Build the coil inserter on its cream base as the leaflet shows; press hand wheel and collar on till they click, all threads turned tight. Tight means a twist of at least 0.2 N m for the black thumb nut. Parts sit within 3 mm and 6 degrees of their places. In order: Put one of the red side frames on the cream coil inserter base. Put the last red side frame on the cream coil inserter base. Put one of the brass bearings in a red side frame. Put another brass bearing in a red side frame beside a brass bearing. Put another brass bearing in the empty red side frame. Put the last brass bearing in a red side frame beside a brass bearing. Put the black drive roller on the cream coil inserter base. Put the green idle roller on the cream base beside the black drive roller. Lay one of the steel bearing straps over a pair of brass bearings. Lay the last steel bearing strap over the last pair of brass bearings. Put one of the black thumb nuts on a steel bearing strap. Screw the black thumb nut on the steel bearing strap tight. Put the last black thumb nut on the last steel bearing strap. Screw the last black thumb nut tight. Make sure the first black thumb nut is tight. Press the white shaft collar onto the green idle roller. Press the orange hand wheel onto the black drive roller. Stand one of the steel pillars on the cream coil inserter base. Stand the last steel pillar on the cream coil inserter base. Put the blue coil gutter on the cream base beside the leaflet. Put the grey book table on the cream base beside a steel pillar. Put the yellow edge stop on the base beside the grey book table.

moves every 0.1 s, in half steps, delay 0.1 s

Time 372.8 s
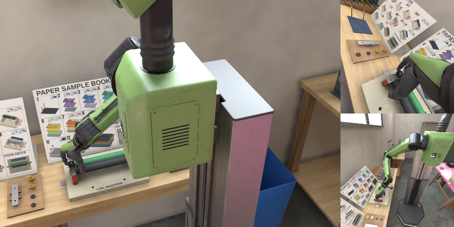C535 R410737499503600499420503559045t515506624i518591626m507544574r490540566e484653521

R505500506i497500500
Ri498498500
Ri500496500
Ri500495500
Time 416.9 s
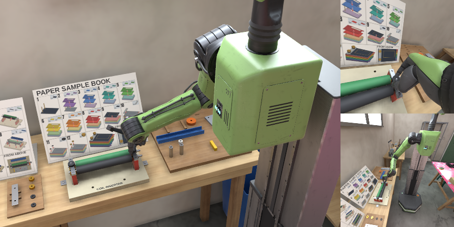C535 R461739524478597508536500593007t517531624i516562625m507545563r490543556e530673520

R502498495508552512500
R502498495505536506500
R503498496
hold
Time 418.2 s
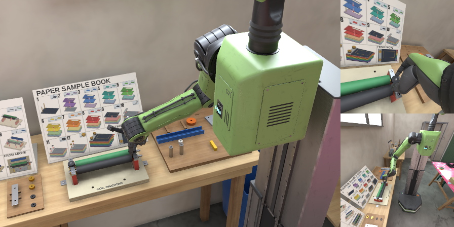C535 R462738524480598505523500597015t516525624i516567625m507545564r490543556e532671522

R496500500503402483500t499500500m500500506r500499506
R497500499506402484500m500500505r500499505
R497500499506402486500t500501500m500500502r500499504
R496500497507404488500m500500502
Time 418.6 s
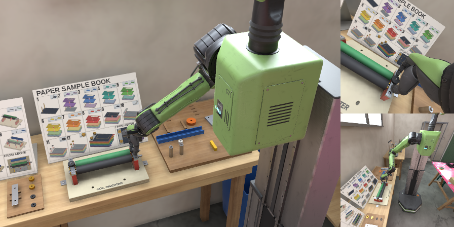C535 R462739524493600496455500589019t515522624i515570625m507543572r490541564e537659534

R498500496508418489500
R498500496505436493500
R499500498503462496500
hold
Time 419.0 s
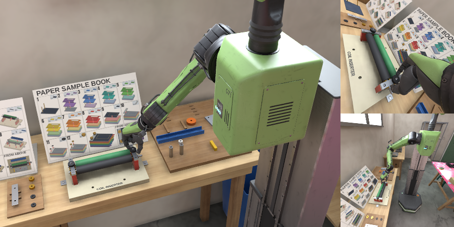C535 R461739524502600500413501549019t515523624i515570625m507543574r490540566e535647542

hold
hold
Rt500504500i500496500
hold
Rt500504500i500496500
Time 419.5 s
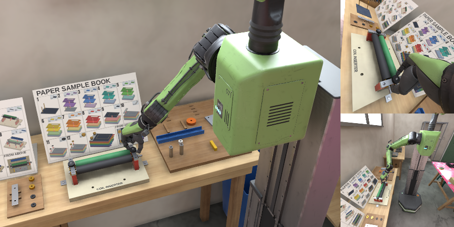C535 R461739524502600501410502544017t515524624i515570625m507543574r490540566e534645543

Rt500503500i500496500
Rt500503500i500496500
Rt500503500i500501500
Rt500503500
Rt500503500
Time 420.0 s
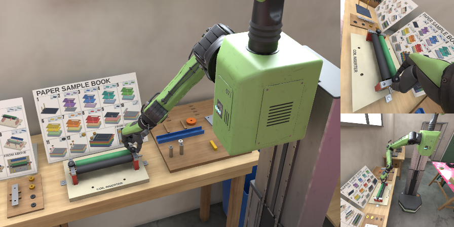C535 R461739524502600501410502544011t515529624i515567625m507543574r490540566e534645543

Rt500506498i501491498
Rt502522492i504475492m500500498r500500498
Rt504535483i507463482m500500497r500500497
Rt504538480i507461479m500500497r500500497
R502498499500510500500t504538480m500500497r500500497
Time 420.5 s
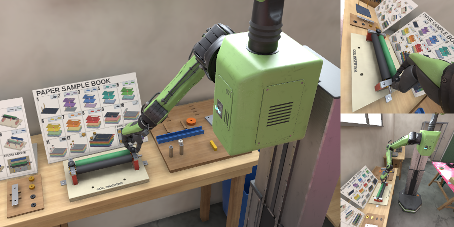C535 R461739524502600501410502544007t516532624i516564625m507544572r490540564e534645543

R502498499497528504500m500500497r500500497
R500498500495546504500m500500497r500500497
R501498502495556507500m500500497r500500497
R503498501496548506500
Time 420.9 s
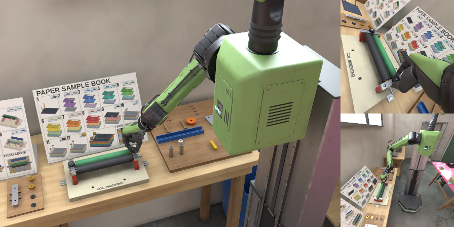C535 R461739524500600499419501559006t514533623i516564625m507544568r490540560e536649541

Rt509538480m500500497r500501498
hold
R504498503500500500500t513538481m500500497r500501498
hold
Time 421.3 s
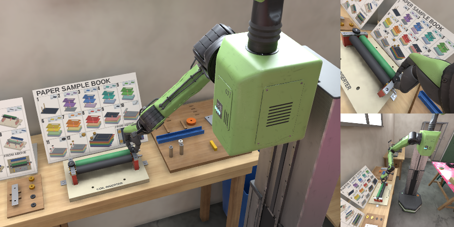C535 R461739523497600497433500575005t509533623i517563625m507544565r490541558e536654538

Rt513538480i506463480m500501499r500501499
R503500501500510500500
R504500503499530503500
R504498503496546506500
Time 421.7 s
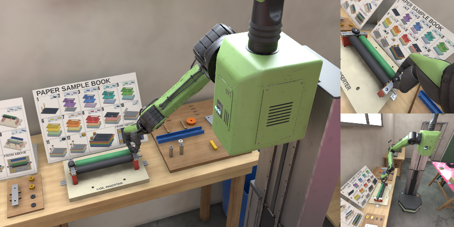C535 R461739524497600496435500576006t511533623i517563625m507544563r490542556e537654538

R505498502497556508500t513538479r499501500
R504498500496548506500
R504498500499526503500
hold
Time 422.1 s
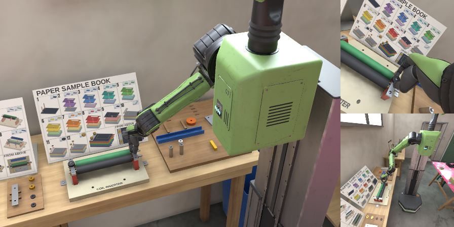C535 R461739524490599496464500593006t512533623i517563625m507545563r489543556e536661532

hold
R504498500499520503500
R504498500499540507500t514538479
R504498500498554510500
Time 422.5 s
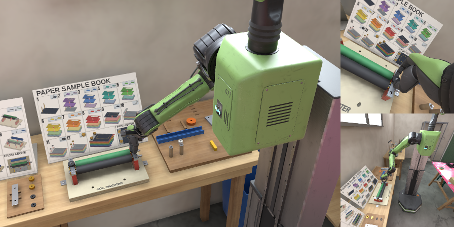C535 R461739524489599497471500596006t512533623i517563625m507545563r489543556e536663531

R504500500500554509500
R504498500501538506500
hold
hold
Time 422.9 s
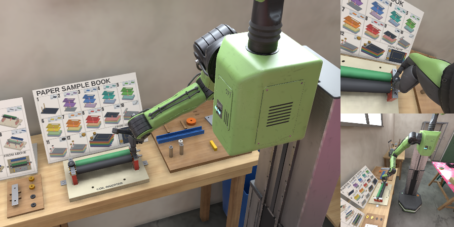C535 R461739524483598501504500600006t513532623i517563625m507545563r489543556e534668525

hold
R504498500502520504500
R504500498502542508500
R504500498503556510500t515539479i506465481
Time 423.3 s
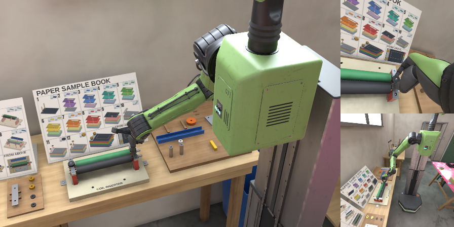C535 R461739524482598502510500600007t513532623i517563625m507545563r489543556e533669525

R505498497504556509500
R504498498503538507500
hold
Rt517539479
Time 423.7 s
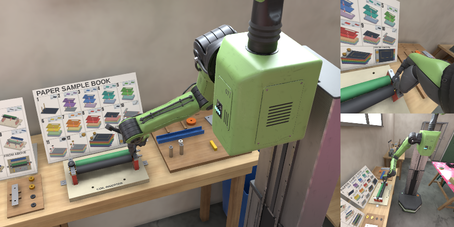C535 R461739524477597511542500591006t512532623i517563625m507545563r489543556e529674519

hold
R504500500500506500500
R504500498504530505500t518540478
R505500496507552510500
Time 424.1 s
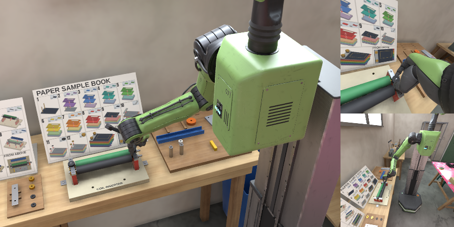C535 R461739524477597511544500590006t511532623i517563625m507545563r489543556e529675518

R505500496506542508500
R504498498504520503500
hold
hold
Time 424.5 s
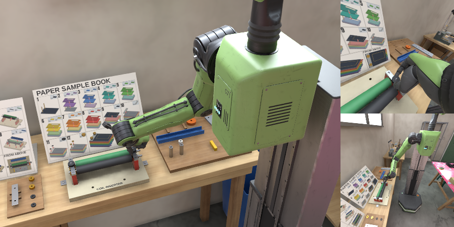C535 R461739524476595520564500577006t511532623i517563625m507545563r489543556e525677514

Rt515531487i503471486
Rt506511497i500490497
Rt500499500i499501500
Rt500498500i499502500
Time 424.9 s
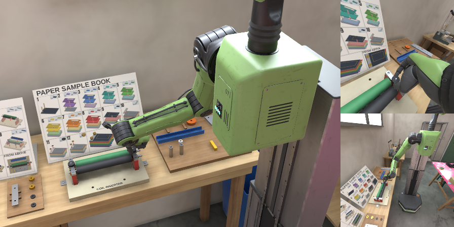C535 R462739523476595521565500576007t510531623i518563625m507545563r489543556e525678514

R502500499t501497500i500503500
Rt501497500i500504500
Rt503493500i499506500m500499505r500498504
Rt504495501i498503500m500500506r500499505
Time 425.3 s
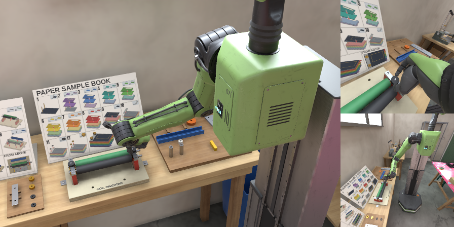C535 R462738524477595521565499576014t510527623i517567625m507545563r489543556e525678514

R500500500500496500500m500500506r501499505
R501500502496482497500i499500500m499500506r501499505
R501498502495464494500t501501500r500499504
R500498504492442488500t501501500r500499503
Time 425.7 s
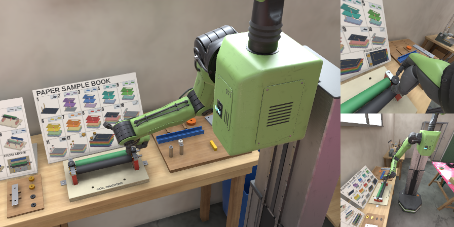C535 R462739524476596518559500581019t514522624i516570625m506544572r490541563e526677515

R498500505492426484500m500500502r500499502
R498500505494416483500
R497498504497414484500
R498498501499414485500
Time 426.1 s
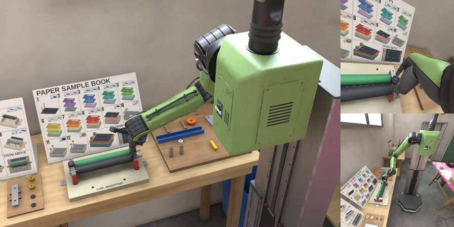C535 R462739524482598502510500600018t515523624i516570625m506544574r490540566e532671523

R497500499502414486500
R497500499505414487500
R497500499506418488500
R499500498506428490500
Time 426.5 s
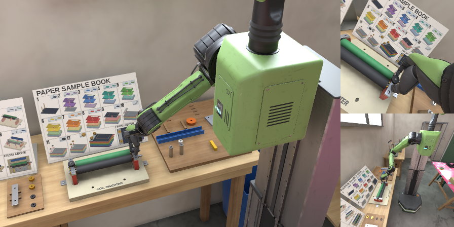C535 R462738524493600496450500587018t515523624i516570625m506544574r490540566e537659534

R499500498505444493500
R499500498503468496500
hold
hold
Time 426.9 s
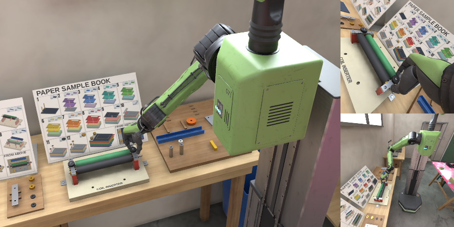C535 R462739524499600498424501565018t515523624i516570625m506544574r490540566e536651540

hold
Rt500505500i499496500
hold
Rt500505500i500496500
Rt500504500i500495500
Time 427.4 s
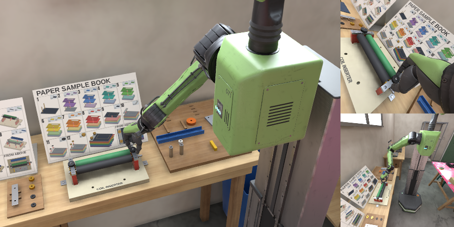C535 R462739524499600498425501566013t515528624i515568625m506544574r490540566e536651540

Rt500504500i500499500
Rt500501500
Rt502514496i503484495m500500499r500501499
Rt503529488i505469487m500500497r500500497
Rt505539480i508459479
Rm500500497r500500497
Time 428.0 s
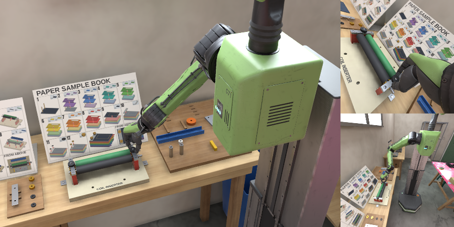C535 R462739524499600498425501566008t515531624i516565625m506544574r490540565e536651540

R497498495499510503500m500500497r500500497
R498498496497528504500t507537481m500500497r500500497
R499498498496544506500m500500497r500500497
R499498498495556509500
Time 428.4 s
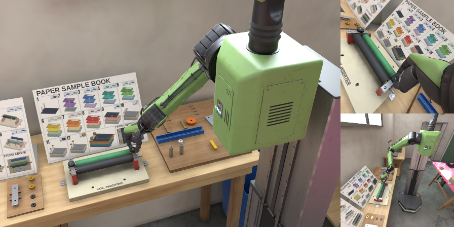C535 R462739524498600497431501572005t512533623i515564625m506544569r490540561e536652539

R501498497496548506500t511537481i507463480m500500497r500501497
R501498497499526503500
Rt516536481m500500497r500501498
hold
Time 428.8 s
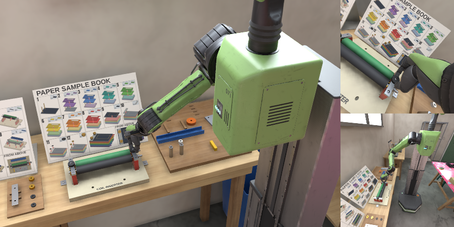C535 R462739524493600496455500589004t507534623i517563625m506544566r490541557e537659534

Rm500501498r500502499
hold
Rt517536480
hold
R498496496
Rt518537480i506464480
hold
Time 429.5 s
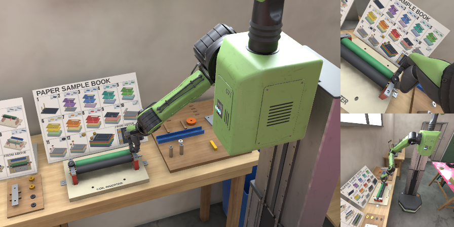C535 R462739524493600497455500589005t509534623i517562625m506545563r490543556e537659534

hold
R500498496497520504500t519538479i507465481
R500498496497540508500
R499496494496554511500
R499498494498556510500
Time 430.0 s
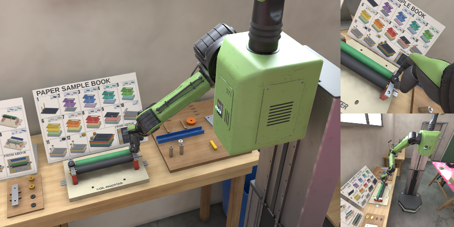C535 R462739524490599497467500594005t509534623i516562625m506545563r490543556e537661532

R486496489497538508500t509530483i507469482
Rt508529484i507468482
Ri506471483
Rt508523488i507469482
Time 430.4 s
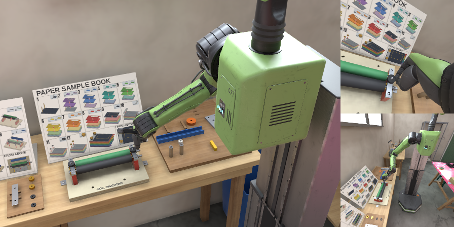C535 R465739525486599500494499600000t512548618i517554622m506545563r490543556e536666528

R480496490i507468481
R481490489499498503500t506511495i504478489m500500502r500499502
R484484490500498504500t504488504i500500499m500500504r500499505
R485480492502498504500t504472506i499515501m500498508r500497507
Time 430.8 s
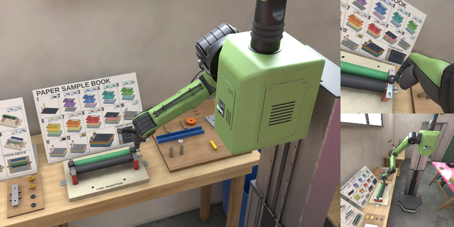C535 R464738525486599500494499600000t511550618i516556624m506545563r490543556e536666528

R489480492t505471506i499518502m500499509r500498508
R497480495503498501500t506473504i499515502
R507484501503500501500t501491501m500500502
R509490505t500499500m500500501
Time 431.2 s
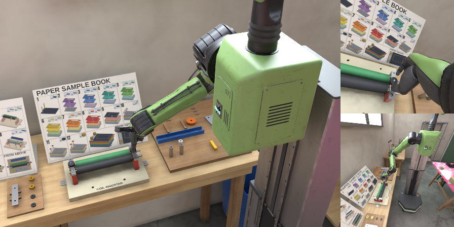C535 R462734523484599501492498600022t515521624i516572625m506543573r490540565e535664530

Rt499502500
hold
R499500498500500500500
R499498498
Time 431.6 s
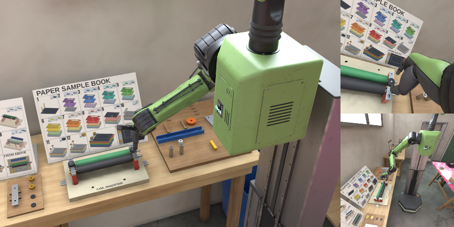C535 R463733524484599502493497600023t515520624i515574625m506543574r490540566e535663531

R499498498
R493502499498476496500t500504499i500496499
R485510496498434492500t501517496i501484496m500500498r500500498
R483512497502408486500t500506499i500495499m500501500r499500500
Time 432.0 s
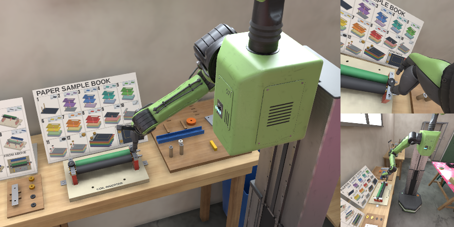C535 R463733524484599501487497599022t515521624i515573625m506543574r490540566e535662531

R489508496506406484500t501516496i502485496m500500498r500500498
R496506497506424488500t499492502i499507502m500500502r500500501
R499510498505450491500
R499516498504476494500
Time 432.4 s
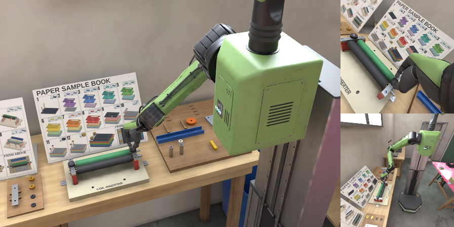C535 R461735524495600497432499574002t516534622i516560623m507543573r490540565e535650540

R499518498
R500514500499498498500
hold
R499502498
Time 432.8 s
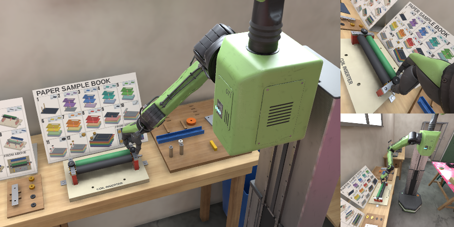C535 R461738523499600498424500565018t514523624i515570625m507543575r490540566e536651539

hold
hold
Rt501505500i500496500
hold
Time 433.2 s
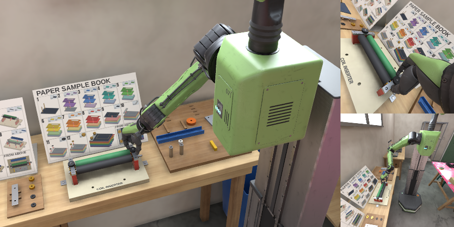C535 R461739523499600498424501565019t514523624i515570625m507543575r490540566e536652539

Rt501505500i500496500
Rt500504500i500496500
Rt500503500i500496500
Rt500504500i500496500
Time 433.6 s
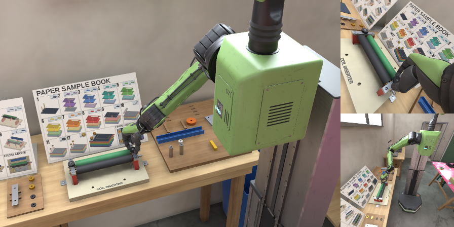C535 R461739523499600498424501565010t515529624i515565625m507543575r490540566e536652539

Rt500506498i501494498m500500499
Rt501516495i502484495m500500497r500500497
Rt502523491i504477491
Rt502523491i504477491m500500497r500500497
R503498501500510500500t502525491i504476491m500500497r500500497
R504500503497530504500i504476490m500500497
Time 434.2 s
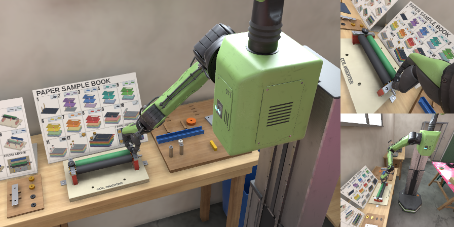C535 R460739523499600498424501565006t516531624i516562625m507543571r490540563e536652539

R504500505495544504500t503527489i505473488m500500497r500500497
R506500504496550506500t504532486i504471486m500500497r500501497
R504500503497538504500t505534484i503469484m500500497
R505500502499520503500t508537482i505466481m500500497r500501498
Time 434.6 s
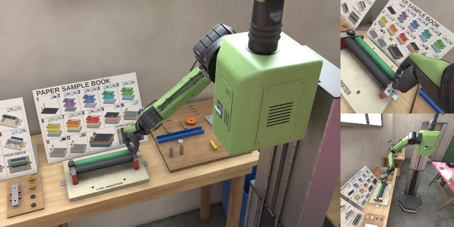C535 R460739523494600496444500583006t513532624i518561625m507544568r490541559e536657535

R506500504500508500500t510539480i505464479m500500497r500501498
Rt512539480m500501498
Ri506465480m500501498r500501499
R510500506500510500500
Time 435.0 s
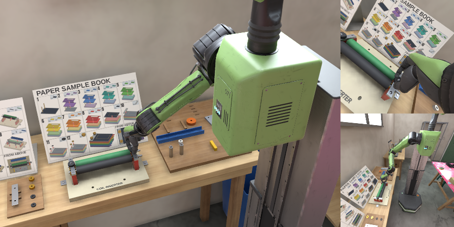C535 R460739523493600496451500587005t510532623i517560625m507544564r490542557e536659534

R512500507499530503500
R515500508500534504500t513539479
R515502508501522502500
Rt516539479
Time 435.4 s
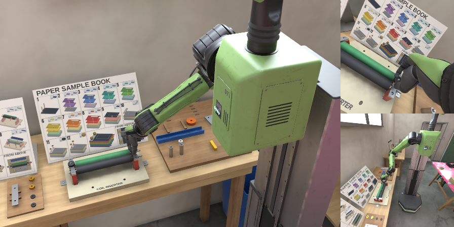C535 R460739523490599496464500593005t509532623i518560625m507545563r490543556e536661532

R515500508
hold
R515500508502512499500t518539479
R515502508501532502500
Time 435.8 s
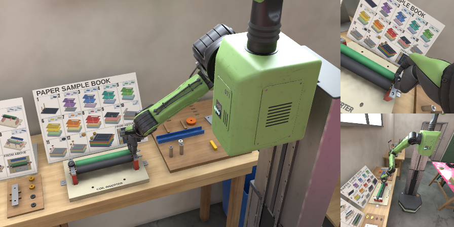C535 R460739523489599496466500594005t509533623i518560625m507545563r490543556e536662532

R517502507500536504500
R517500507501522502500t519540478i505466480
Rt512537481i504465479
hold
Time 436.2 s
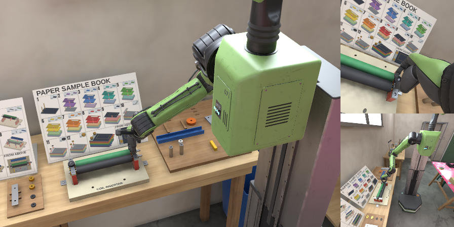C535 R460739523486599497482501598004t507533623i519560625m507545563r490543556e535665529

hold
Rt514533485i503469482m500500501
Rt512517494i500484492m500499505r500499504
Rt511495501i498505500m500499506r500499505
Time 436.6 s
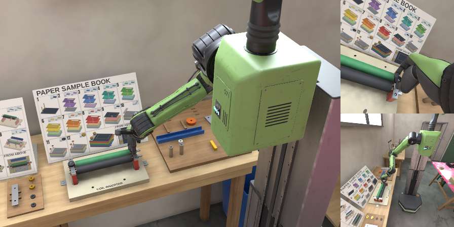C535 R459739523486599497483501598003t505533622i519559624m507545563r490543556e535665529

Rt510489502i498513501m500498508r500497507
R518500505t511489502i497514501m499500506r500499507
Rt505491501i497511501m499501505
Rt501497500i498503500r500500502
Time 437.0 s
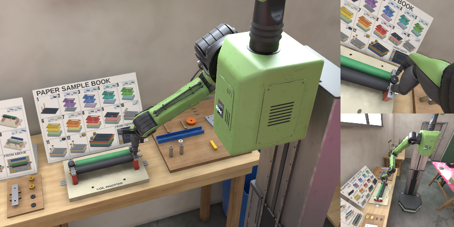C535 R463739524487599498484500599021t516522624i516572625m506543572r490540565e536665529

R495500498t499500500i500499500
R495488498i500497500
R494466496505496502500t499501500
R480458492508486498500
